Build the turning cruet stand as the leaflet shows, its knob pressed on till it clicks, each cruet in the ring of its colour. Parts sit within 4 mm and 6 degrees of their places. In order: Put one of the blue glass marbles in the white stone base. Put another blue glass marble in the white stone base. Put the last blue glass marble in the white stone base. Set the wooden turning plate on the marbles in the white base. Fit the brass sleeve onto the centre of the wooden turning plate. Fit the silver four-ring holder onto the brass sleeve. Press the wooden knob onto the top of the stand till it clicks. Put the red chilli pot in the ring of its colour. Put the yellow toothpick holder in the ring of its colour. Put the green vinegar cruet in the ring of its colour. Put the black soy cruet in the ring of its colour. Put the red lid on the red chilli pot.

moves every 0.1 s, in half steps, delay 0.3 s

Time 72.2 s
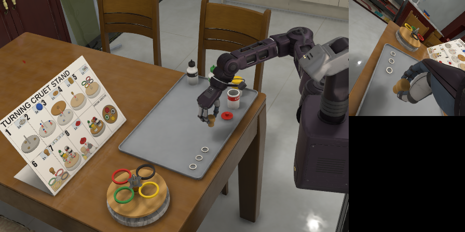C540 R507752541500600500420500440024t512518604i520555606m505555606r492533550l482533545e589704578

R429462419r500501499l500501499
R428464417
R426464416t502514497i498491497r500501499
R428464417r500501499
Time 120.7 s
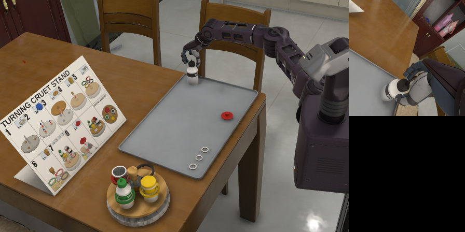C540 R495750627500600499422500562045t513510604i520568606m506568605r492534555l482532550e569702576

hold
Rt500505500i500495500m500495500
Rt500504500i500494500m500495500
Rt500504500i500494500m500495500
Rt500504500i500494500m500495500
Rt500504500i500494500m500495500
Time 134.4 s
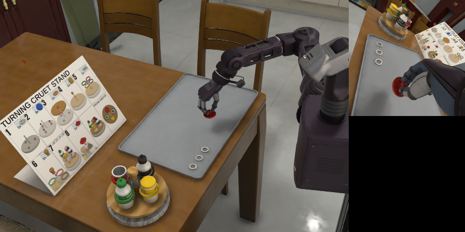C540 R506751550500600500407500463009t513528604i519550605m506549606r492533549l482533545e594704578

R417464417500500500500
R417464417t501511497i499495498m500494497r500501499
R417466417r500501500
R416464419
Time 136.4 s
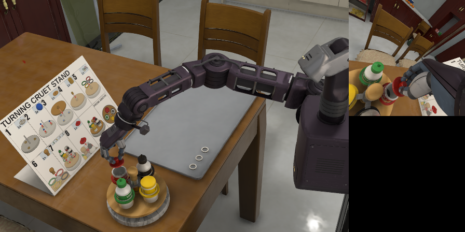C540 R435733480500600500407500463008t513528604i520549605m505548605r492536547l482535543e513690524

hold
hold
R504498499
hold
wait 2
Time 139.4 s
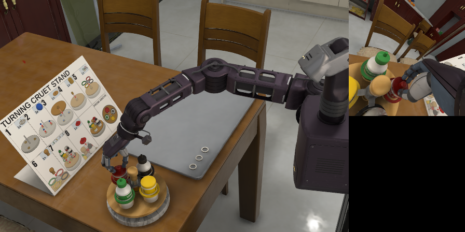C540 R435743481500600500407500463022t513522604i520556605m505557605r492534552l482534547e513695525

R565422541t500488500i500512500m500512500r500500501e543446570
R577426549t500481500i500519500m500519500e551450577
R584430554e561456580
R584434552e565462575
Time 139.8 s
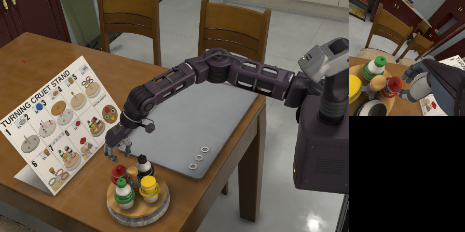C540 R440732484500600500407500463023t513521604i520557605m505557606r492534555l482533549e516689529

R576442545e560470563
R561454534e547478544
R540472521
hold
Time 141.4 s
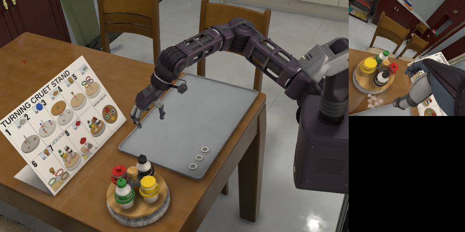C540 R462713499500600500407500463060t513503604i520575605m505576605r492534556l482533550e534677551

done
